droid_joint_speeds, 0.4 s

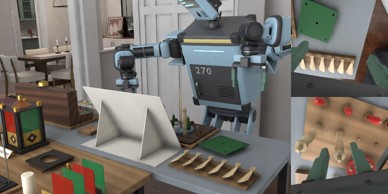R joints 99 73 -83 123 84 -87 22, 396 -346 122, 0 0 -100, -47 88 0, 40. L joints 146 61 -111 109 -73 93 -140, 450 330 281, 0 0 -100, 11 99 0, 110. Torso joints 438. Base. Camera 1658 788 551, -76 -61 -24, -62 78 -4

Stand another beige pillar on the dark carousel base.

[0.00, -0.01, -0.11, -0.02, -0.07, 0.10, 0.00, 0.64, 0.00, 0.00, 0.00, 0.00, 0.00, 0.00, 0.00, 0.00, 0.000, 0.000, 0.000, 0.000]
